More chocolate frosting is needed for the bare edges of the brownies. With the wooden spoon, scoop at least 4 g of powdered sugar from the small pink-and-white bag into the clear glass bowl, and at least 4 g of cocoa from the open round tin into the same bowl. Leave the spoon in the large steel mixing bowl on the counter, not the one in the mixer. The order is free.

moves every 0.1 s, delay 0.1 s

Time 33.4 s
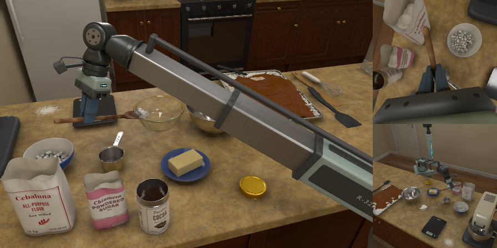C534 R435617428475594476431500572011e470571431

R511509551
R511509550
R511509550500500500500
R510509547499500501500
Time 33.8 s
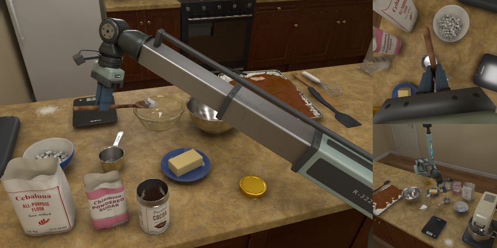C534 R440620450475594477431500573011e474574450

R510509543498500503500
R510506533495500506500
R510502524492501509500
R510498515489501511500
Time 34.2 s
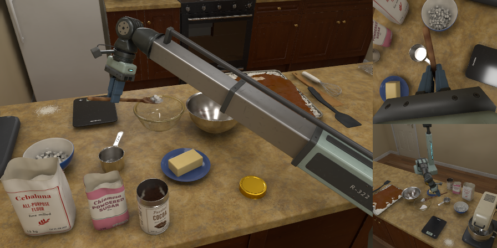C534 R444623466469591471431500573011e480579468

R512495512488500513500
R514491512487500514500
R514486513486500515500
R515483514486500514500
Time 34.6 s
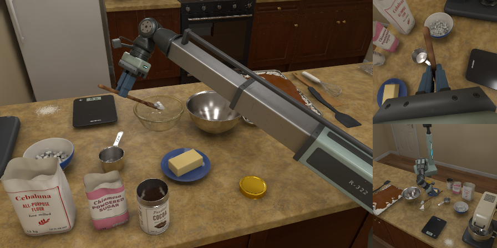C534 R449621471453577456432500573011e493584480

R516480516486500514500
R517481516487500514500
R519482518487500515500
R520484518487500514500
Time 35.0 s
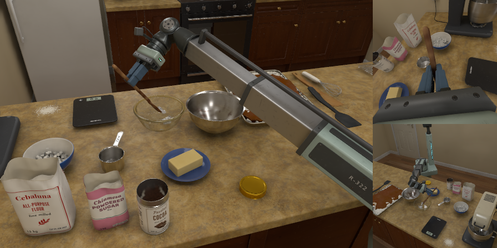C534 R456613478439555443432500573011e507588493

R521486520486500514500
R522489521486500515500
R522491521487500515500
R523493522487500514500
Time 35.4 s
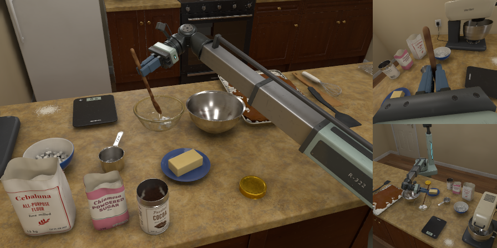C534 R465607487430529435432500573011e520595504

R523496523486499514500
R524499523486499514500
R524501523486500514500
R523502521488500513500
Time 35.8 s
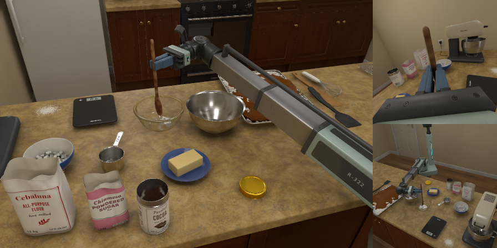C534 R475606496427501432432500573011e530608515

R519504518490500512500
R513504512493500508500
R508503507495500505500
hold
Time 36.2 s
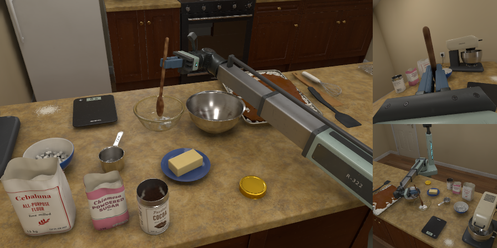C534 R482607503428481433432500573011e537621521

hold
hold
hold
R498497499501500499500
R496493496502500498500
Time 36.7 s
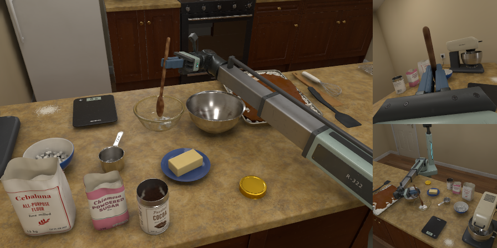C534 R483607503429479433432500573011e538622521

R491484491505500495500
R486476486507500492500
R482470480509500490500
R481469475510500490500
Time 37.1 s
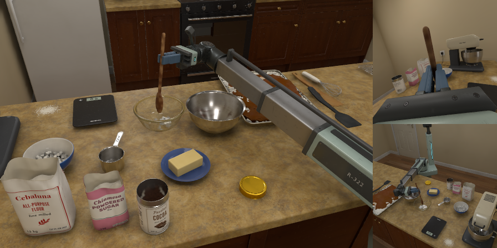C534 R479601500427489432432500573011e535612519

R485474466508500492500
R490481457505500494500
R496488446503501496500
R499492439
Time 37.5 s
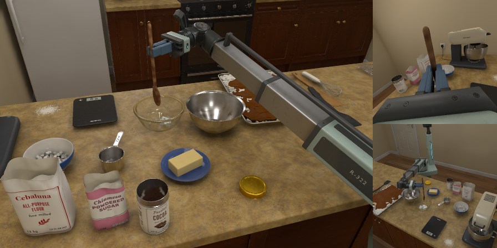C534 R473591486427506432432500573011e530594507

R501494437
R502494437500500500500
R502494436
R502495438
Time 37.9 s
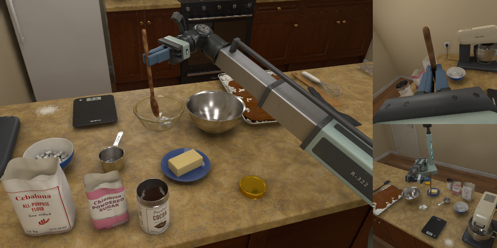C534 R473587460427508432432500574011e531591481

R501494437500500500500
R501494437501501500500
R501495438
R502494436
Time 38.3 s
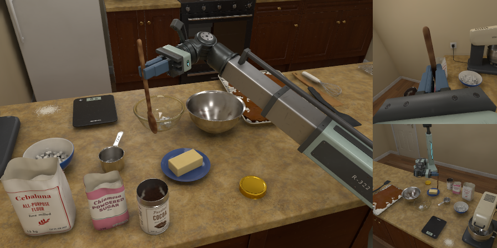C534 R473585433426509433433500574011e533589457

R502495437500500499500
R502494437
R501494437
R501494438500500500500
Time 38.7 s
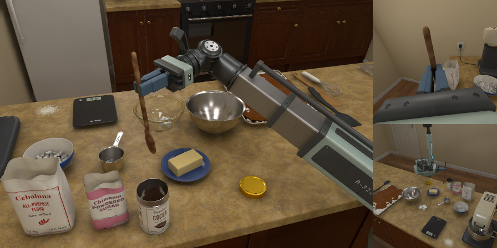C534 R473583406426510434433500574011e535587432

R502495443
R502496451
R501497467500500500500
R500498481
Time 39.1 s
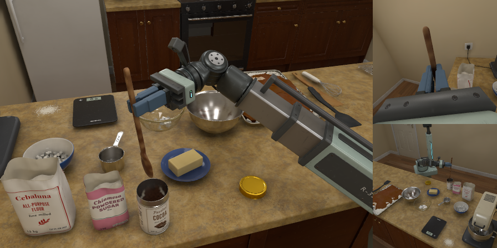C534 R474581382426510434433500575011e537586411

R500499492
hold
hold
hold
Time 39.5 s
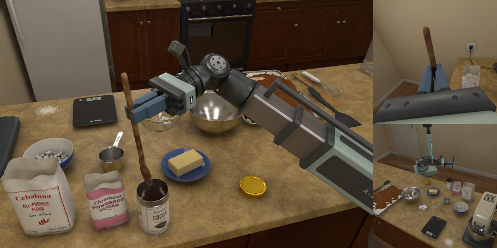C534 R474580377426510434433500575011e537586407

R500503501
R501507501
R502513502499500501500
R502520502
R502526502499500502500
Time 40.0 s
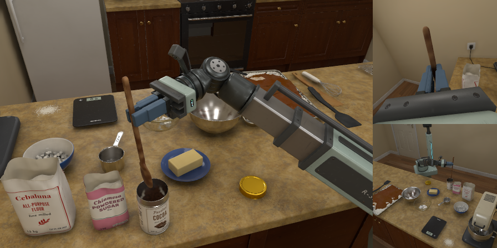C534 R474583378426509434433500575011e538589407

R502530502499500502500
R502531502
R500532501499501500500
R500533500
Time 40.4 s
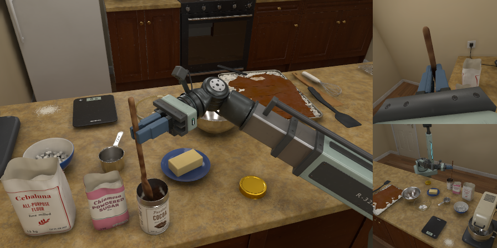C534 R475595378426506433433500574011e539600407

R500533500
R499530500502500499500
R498526498503500497500
R497519496505500495500
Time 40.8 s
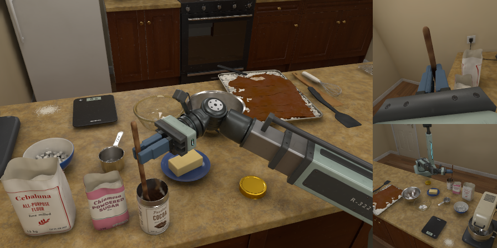C534 R475609378425506434434500575011e540612407

R495514495507500492500
R493510494508500490500
R492509493509500489500
R492508494510500489500
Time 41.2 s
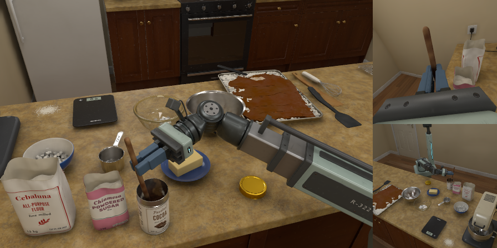C534 R473615376427520435434500575011e537611405

R493507494510500489500
R493505493509500490500
R492502493508500491500
R492496493508500491500
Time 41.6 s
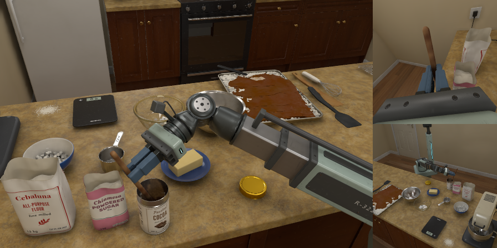C534 R470618374431539439434500575011e532604401

R491493492508500491500
R489492489508500491500
R485495487509500489500
R482498485511500487500
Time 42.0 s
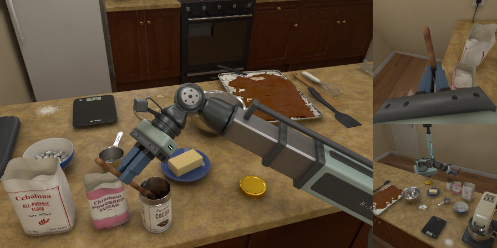C534 R466616370437554445434500575011e524594395

R482501484513499486500
R482505483513499486500
R482508484513500486500
R484511485513500486500
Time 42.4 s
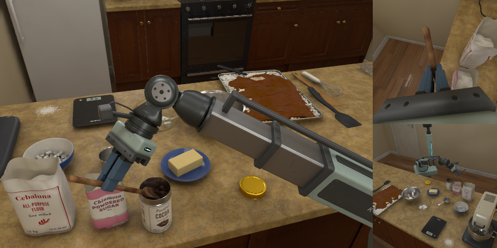C534 R458617363450575456433500575011e509584385

R486513487512500486500
R488511489512500486500
R491505492511500488500
R494495495507500492500
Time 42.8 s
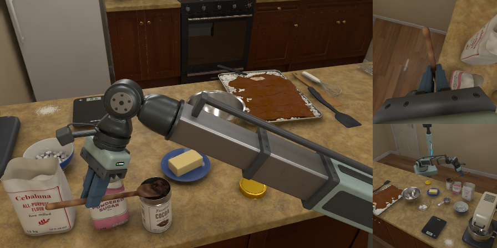C534 R452622358467590471433500575011e494580373

R496487496504500495500
R497487498
R498491498
R500495500
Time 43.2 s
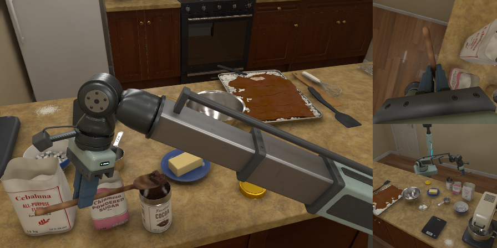C534 R450618356475594478434500575011e487574368

hold
hold
hold
hold
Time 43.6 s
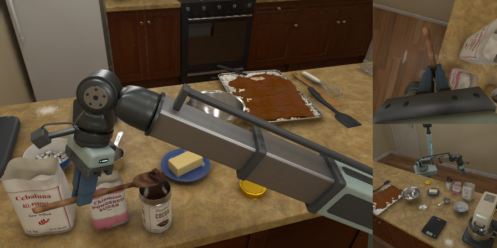C534 R450617356475594478434500575011e487573368

R499500504
R499501510
R499502523
R498502535
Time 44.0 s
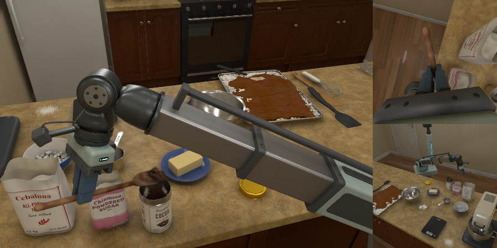C534 R449617358475594478434500575011e487573369

R497502546
R497503551
R497504553
R497504550501499500500
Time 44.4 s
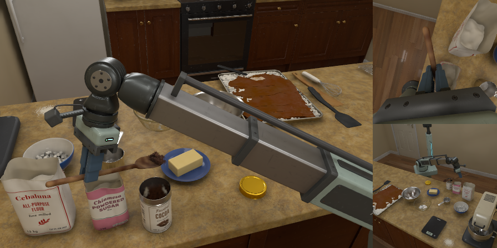C534 R449618376475594477433500575011e486574385

R496503552
R496503552
R497504552
R497504552
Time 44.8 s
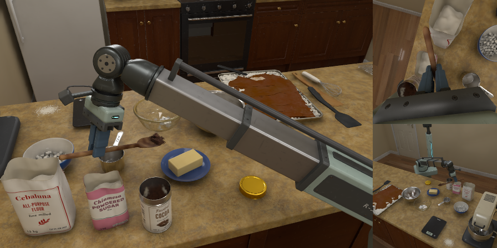C534 R447619397475594477433500574011e484575404

R497503552
R497503551
R497503552
R496503551500499500500
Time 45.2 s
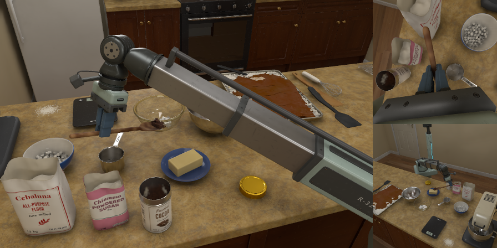C534 R446621419475594477433500574011e482576424

R496504551
R497504552
R497503551
R497503551
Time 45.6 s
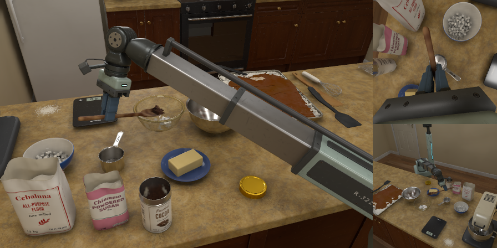C534 R445623441475594477432500573011e480577444

R498503548500500500500
R499502543498500502500
R501500534495500506500
R505498523492500509500
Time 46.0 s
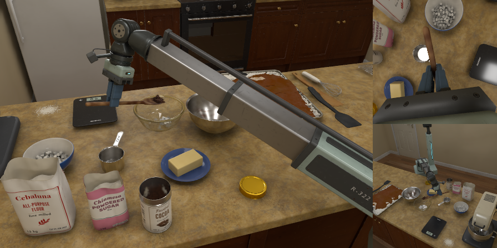C534 R444624461474593475432500573011e479578463

R509497517489500512500
R511495513487500514500
R513491512487500514500
R514486512487500514500
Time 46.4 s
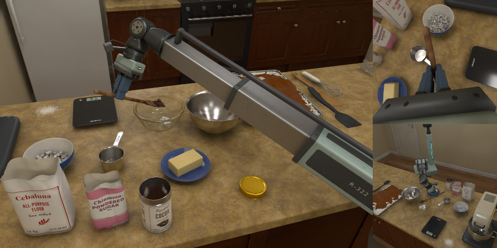C534 R447622470459583462432500573011e489582477

R515482514487500514500
R516481515487500514500
R517481517487500514500
R519482518486500514500
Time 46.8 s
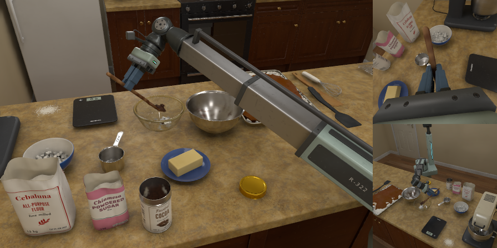C534 R453616475444564448432500573011e503586489

R520484518486500514500
R520487519487500514500
R521489520487500514500
R522491521487499514500
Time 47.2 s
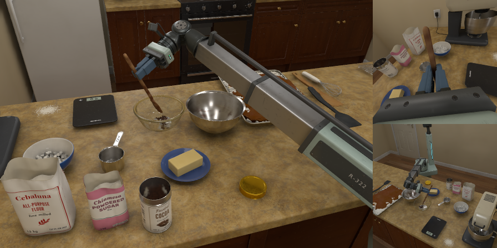C534 R462609483433540438432500573011e517593501

R523494522486500515500
R524497523486500515500
R524498522487500514500
R523501522487500513500
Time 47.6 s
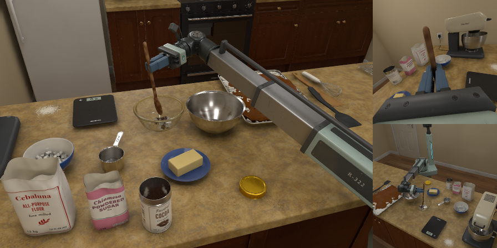C534 R471606492427511432432500573011e528605512

R522503520488500513500
R520504519489500512500
R514503513492500508500
R507502507496499504500
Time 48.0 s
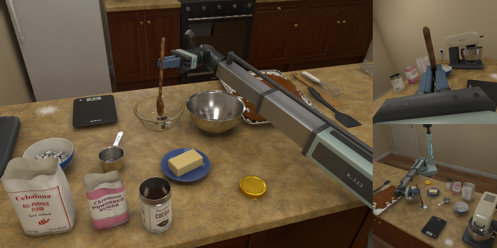C534 R481607501427486433432500573011e537619520

hold
R500501501500500501500
hold
hold
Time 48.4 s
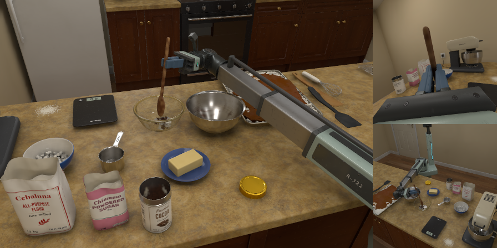C534 R483607503429480433432500573011e538622521

R499497498500500499500
R496492496502500497500
R491484491505500495500
R486476486507500493500
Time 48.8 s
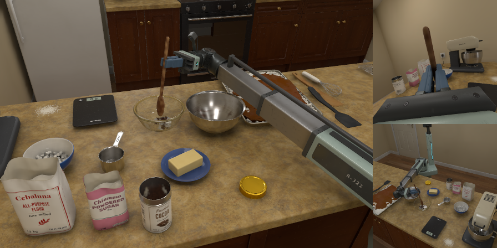C534 R482606502428482433432500573011e537620521

R482470480509500490500
R482469476509500490500
R486474467508500492500
R491481457505501494500
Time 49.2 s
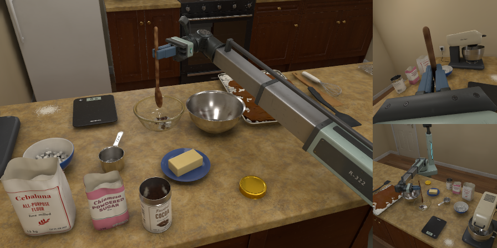C534 R475595495427500432432500573011e532601515

R496487447503501497500
R500492441
R502495439501500500500
R503494436
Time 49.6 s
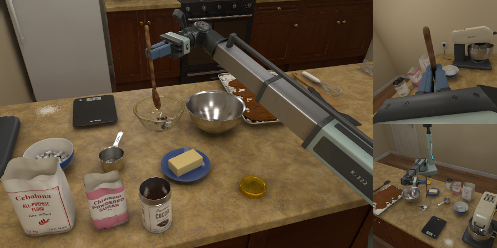C534 R473589474427507432432500574011e531592495

R502494437500501499500
R502494436
R502494438
R502495437500500500500
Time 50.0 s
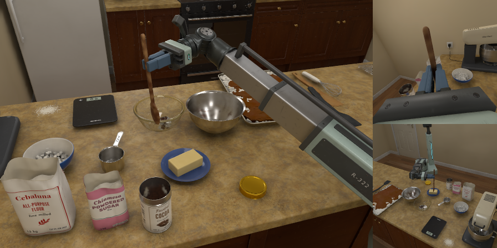C534 R474586447426508433433500574011e533590469

R502495439
R503494438501501500500
R502494437
R503494437
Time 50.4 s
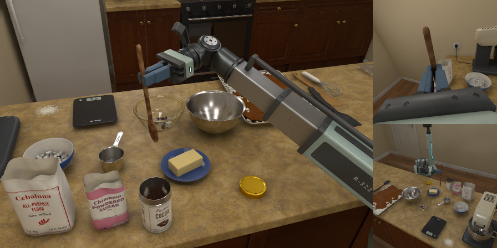C534 R474584421426509434434500575011e535588445

R502495437500500499500
R502495440
R502494443
R502496451500500500500
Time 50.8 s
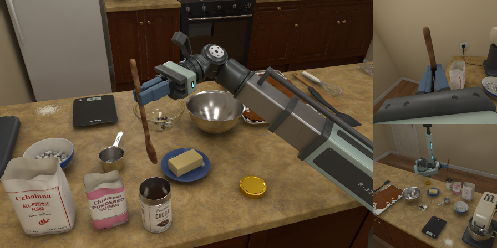C534 R475582394425510434434500575011e538586421

R502497467
R501498482
R500499493500500500500
hold
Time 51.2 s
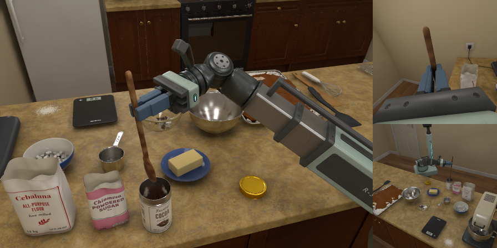C534 R476580379425510434434500575011e539586408

hold
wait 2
R500503500
R501506501
R501514502499500501500
